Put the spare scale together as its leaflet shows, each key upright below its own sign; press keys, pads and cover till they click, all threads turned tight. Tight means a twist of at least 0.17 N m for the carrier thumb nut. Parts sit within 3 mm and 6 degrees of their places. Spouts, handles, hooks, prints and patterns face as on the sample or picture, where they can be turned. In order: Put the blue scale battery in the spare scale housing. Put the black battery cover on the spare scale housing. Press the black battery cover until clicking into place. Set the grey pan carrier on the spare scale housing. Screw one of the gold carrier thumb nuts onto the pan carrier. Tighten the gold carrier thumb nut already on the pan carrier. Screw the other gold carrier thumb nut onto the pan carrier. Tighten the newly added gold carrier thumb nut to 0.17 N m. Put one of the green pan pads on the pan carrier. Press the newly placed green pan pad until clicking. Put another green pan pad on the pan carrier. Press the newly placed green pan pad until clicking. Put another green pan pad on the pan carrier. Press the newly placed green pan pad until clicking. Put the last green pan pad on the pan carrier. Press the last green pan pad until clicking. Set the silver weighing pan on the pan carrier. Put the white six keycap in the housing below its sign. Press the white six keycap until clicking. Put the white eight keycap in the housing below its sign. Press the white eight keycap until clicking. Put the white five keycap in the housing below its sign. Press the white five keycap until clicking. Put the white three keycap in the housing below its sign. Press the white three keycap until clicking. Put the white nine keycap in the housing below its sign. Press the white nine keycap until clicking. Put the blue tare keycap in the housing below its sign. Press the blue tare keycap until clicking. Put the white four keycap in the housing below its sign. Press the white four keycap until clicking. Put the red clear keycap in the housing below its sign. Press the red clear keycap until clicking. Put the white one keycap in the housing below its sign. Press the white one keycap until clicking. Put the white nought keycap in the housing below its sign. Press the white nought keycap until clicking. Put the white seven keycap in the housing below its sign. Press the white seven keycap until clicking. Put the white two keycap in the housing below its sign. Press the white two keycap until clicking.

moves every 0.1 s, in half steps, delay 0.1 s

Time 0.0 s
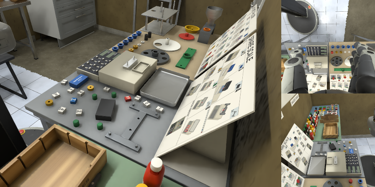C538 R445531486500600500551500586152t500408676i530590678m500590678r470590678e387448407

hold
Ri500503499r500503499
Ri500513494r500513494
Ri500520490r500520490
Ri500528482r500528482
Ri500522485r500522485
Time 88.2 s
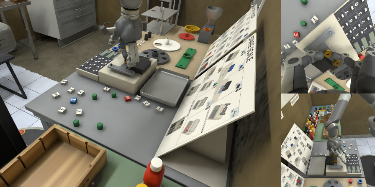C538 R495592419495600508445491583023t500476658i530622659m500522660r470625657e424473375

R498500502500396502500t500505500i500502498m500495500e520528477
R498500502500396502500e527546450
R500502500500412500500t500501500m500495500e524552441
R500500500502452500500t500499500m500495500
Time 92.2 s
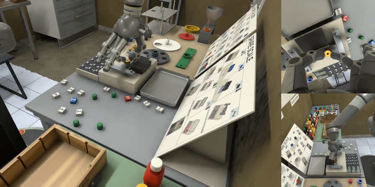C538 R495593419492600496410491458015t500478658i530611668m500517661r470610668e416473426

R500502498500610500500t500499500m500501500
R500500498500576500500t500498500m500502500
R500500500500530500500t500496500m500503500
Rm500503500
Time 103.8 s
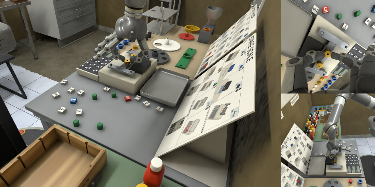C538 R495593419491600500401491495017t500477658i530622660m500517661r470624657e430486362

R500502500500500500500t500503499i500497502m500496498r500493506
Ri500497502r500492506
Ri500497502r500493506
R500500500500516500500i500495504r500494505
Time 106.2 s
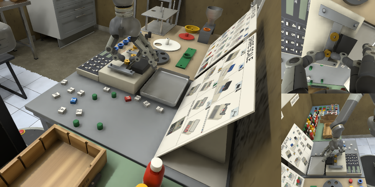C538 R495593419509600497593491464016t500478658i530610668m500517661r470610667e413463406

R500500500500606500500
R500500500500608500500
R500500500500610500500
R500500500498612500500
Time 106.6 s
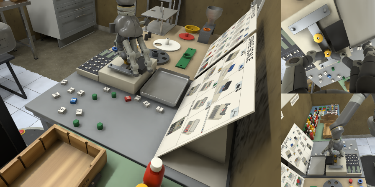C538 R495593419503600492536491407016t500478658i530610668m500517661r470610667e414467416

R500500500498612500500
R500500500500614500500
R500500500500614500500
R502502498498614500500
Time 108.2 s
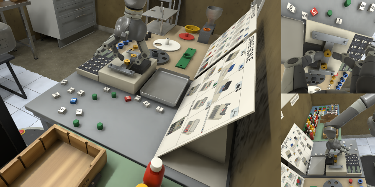C538 R495593419491600502403490524024t500475658i530619661m500522661r470619661e416477433

R500500500500398498500r500504497
R498500500500394498500i500502498
R500500500500394498500
R500500498500394498500i500501499
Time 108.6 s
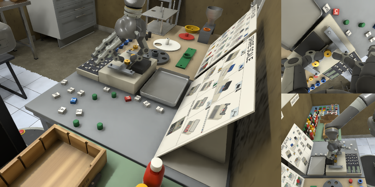C538 R495593419493600496414492450023t500476658i530624658m500522660r470624657e415473427

R500498500502394498500
R498500502502394498500
R498502500502394500500
R498502500502394500500t500499500
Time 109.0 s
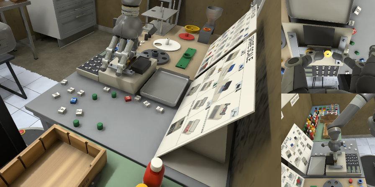C538 R495593419499600494478494403023t500476658i530624657m500522660r470624657e414468419

R500500498502394500500
R500498498502394500500t500501500m500499500
R500500500502394500500t500505500m500495500
R500500500502396500500
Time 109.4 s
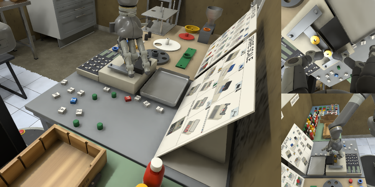C538 R495593419503600496556495418022t500476658i530624657m500522660r470624657e415465410

R500500500502428502500m500495500
R500500498500470502500t500499500m500499500
R500500498500494500500t500501499i500498502m500497499r500498502
Ri500495505m500497498r500495504
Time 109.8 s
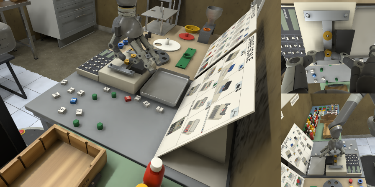C538 R495593419504600497586496450017t500478658i530624657m500518660r470624657e415465406

Rt500502498i500493506m500496498r500494505
Rt500507496i500492506m500489494
R500500500500502500500t500513493i500495504m500480489r500493505
R500500500500518500500t500518490i500492506m500473483r500492506
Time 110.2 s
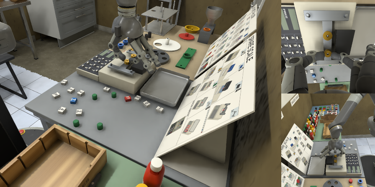C538 R495593419504600498586495449017t500478658i530616664m500518660r470619662e415465407

R498500500500538500500i500492505r500492506
R498502500500550500500i500492505m500472482r500492505
R500502498500554500500t500518489i500492505r500492505
R498502498500554500500i500492505r500492505
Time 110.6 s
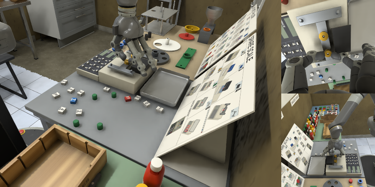C538 R495593419503600497567496426016t500479658i530608669m500518661r470609669e415465410

R498502498500554500500i500492505r500492505
R498502498500552500500i500493503r500493504
R498502498500552500500
R498502498500554500500i500497501
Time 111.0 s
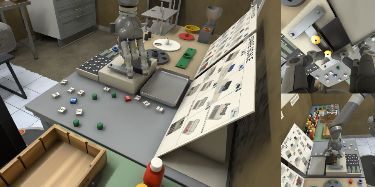C538 R495593419501600496533496406016t500479658i530599675m500518661r470600674e415466414

R498502500498554500500i500497502r500498501
R498502500498554500500
R498502498500554500500
R498502498500554500500
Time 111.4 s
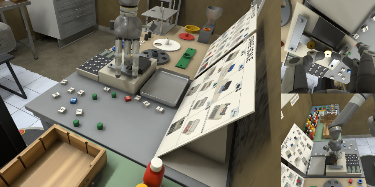C538 R495593419500600496492496400016t500479658i530596676m500518661r470598675e414468418

R498502498500554500500
R498502498500554500500
R500502498500554500500
R500502498498554500500
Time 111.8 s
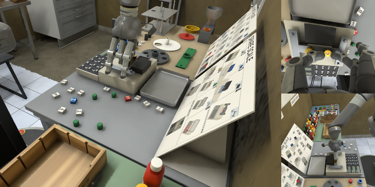C538 R495593419498600497453496412015t500479658i530595677m500517660r470598675e414469422

R500502498498554500500
R500502498500538500500
hold
R500500498500496500500
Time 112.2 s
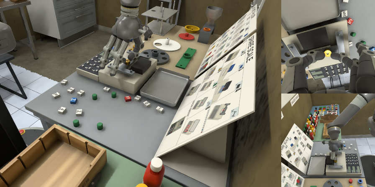C538 R495593419497600497428496431015t500479658i530595677m500517660r470598675e414470424

hold
hold
hold
hold
R500500498500510500500
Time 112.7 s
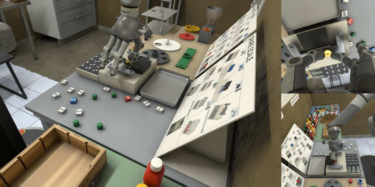C538 R495593419497600497430496429015t500479658i530595677m500517660r470598675e414470424

R502500498498518502500
R502500498498514502500
hold
hold
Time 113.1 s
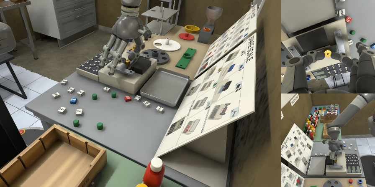C538 R495593419497600497425495434015t500479658i530595677m500517661r470598675e414471425

R500498498t500514492m500479487r500499500
Rt500505498m500492497
Rt500499500m500501500r500501500
R500498500t500498500m500502500r500501500
Rt500496500m500504500
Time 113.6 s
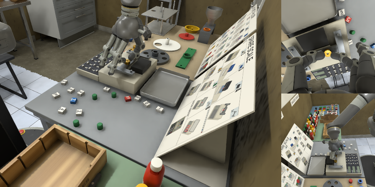C538 R495593419497600497424495435016t500478659i530595677m500517661r470598675e414471425

Rt500496500i500502499m500505500r500501499
Rt500498500i500515491r500513492
Ri500517490r500516490
Ri500516490r500516490
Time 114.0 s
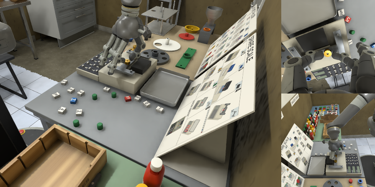C538 R495593419497600497424495435023t500475658i530602673m500522661r470604672e414471425

Ri500515489m500500499r500515489
Ri500513490r500512491
hold
Ri500506495r500504496
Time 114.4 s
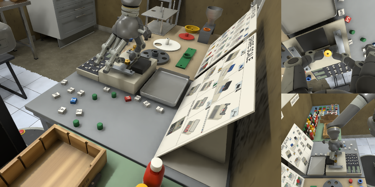C538 R495593419496600497424495435024t500475658i530620660m500522660r470622660e414471425

Rr500502498
R496492497t500502499m500498499r500501499
R493480493t500504498i500497503m500494498r500497503
R480478476500494500500t500502499i500501500m500498499r500500501
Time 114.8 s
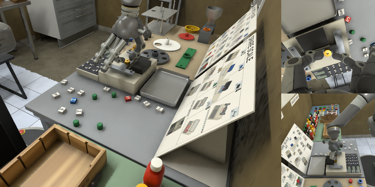C538 R494592419497600497424495435022t500476658i530624657m500521659r470624657e413469425

R460488450500482500500m500501501r500501499
R443502431502470500500t500499501
R433516421502458500500
R429524419500452500500
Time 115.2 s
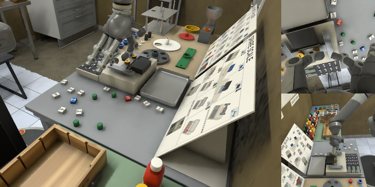C538 R485591407497600497436496423020t500477658i530625657m500521660r470623659e407461416

R431528417500452500500r500503497
R436534424500454500500
R446546436500458500500
R463548457500470502500
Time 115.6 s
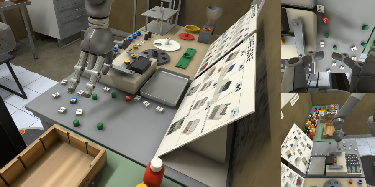C538 R470598390499600497468497405021t500477658i530625657m500521660r470622659e405457405

R481544478500484502500
R495530495
hold
R500502500
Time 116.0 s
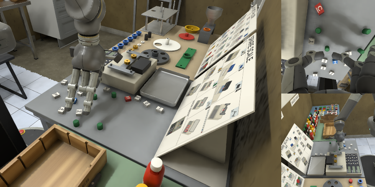C538 R467606386499600497479497402021t500477658i530625657m500521660r470622659e408459404

hold
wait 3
R500498498
hold
hold
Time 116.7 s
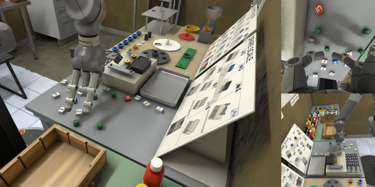C538 R467606385499600497479496402021t500477658i530625657m500521660r470622659e408459404

hold
R500508500
R500516500
R500520500
R500520500
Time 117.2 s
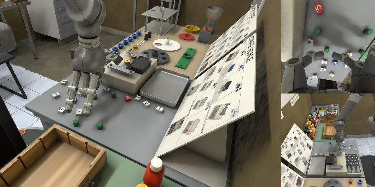C538 R467608385499600496479496402021t500477658i530625657m500521660r470622659e410461404

R500518500
R500514500t500505500m500496500r500502498
R500508500m500495500
R500504500t500505500m500495500
